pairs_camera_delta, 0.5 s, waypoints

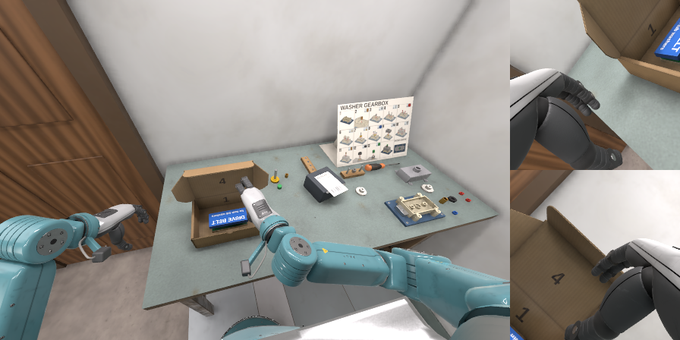R -28 90 508, -26 11 96, -32 -95 2, 74, tips 15 3 125, 21 92 126, 4 92 125. L -335 176 495, 0 71 71, -8 70 -71, 62, tips 15 -9 124, 21 -85 125, 4 -86 125. Base. Head -12 45. Camera 627, 0 -70 -71

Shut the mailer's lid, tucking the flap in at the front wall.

R: position x=+59 y=-1 z=+15 rotation rx=-18.5 ry=+3.5 rz=-10.4 grip=-18 thumb thumb_x=+0 thumb_y=+13 thumb_z=+0 index index_x=+0 index_y=-10 index_z=+0 middle middle_x=+0 middle_y=-6 middle_z=+0 | L: position x=+4 y=-63 z=+34 rotation rx=+0.2 ry=+4.6 rz=+4.8 grip=+1 thumb thumb_x=+0 thumb_y=+1 thumb_z=+0 index index_x=+0 index_y=+0 index_z=+0 middle middle_x=+0 middle_y=+0 middle_z=+0 | base forward=+0 left=+0 turn_left=+0.0 | head pan=-0.1 tilt=+0.0
